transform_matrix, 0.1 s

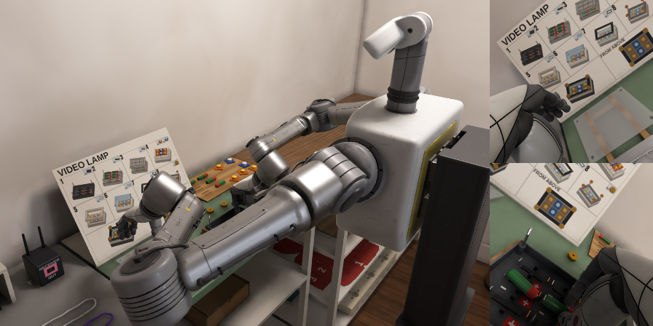R 512 -19 36, 0 0 -100, 100 -1 0, 3, tips 16 36 133, 17 63 136, 7 49 68, -11 47 60. L 537 350 124, 0 0 -100, -100 0 0, 104, tips 8 17 129, 25 -119 131, 6 -119 132, -11 -120 128. Base. Camera -246 914 830, 56 -70 -45, -78 -63 1
right matrix: 0.006 1.000 -0.004 0.512 1.000 -0.006 -0.004 -0.019 -0.004 -0.004 -1.000 0.036; gripper: 0.003; thumb: 0.016 0.036 0.133; index: 0.017 0.063 0.136; middle: 0.007 0.049 0.068; ring: -0.011 0.047 0.060
left matrix: 0.000 -1.000 -0.003 0.537 -1.000 0.000 0.000 0.350 0.000 0.003 -1.000 0.124; gripper: 0.104; thumb: 0.008 0.017 0.129; index: 0.025 -0.119 0.131; middle: 0.006 -0.119 0.132; ring: -0.011 -0.120 0.128
base: 0.000 0.000 0.000

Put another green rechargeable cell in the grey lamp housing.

right matrix: 0.005 1.000 -0.005 0.517 1.000 -0.005 -0.004 -0.021 -0.004 -0.005 -1.000 0.064; gripper: 0.010; thumb: 0.015 0.030 0.133; index: 0.016 0.070 0.136; middle: 0.007 0.048 0.071; ring: -0.011 0.046 0.063
left matrix: 0.000 -1.000 -0.002 0.537 -1.000 0.000 0.000 0.351 0.000 0.002 -1.000 0.124; thumb: 0.008 0.016 0.129; index: 0.025 -0.118 0.131; middle: 0.006 -0.120 0.131
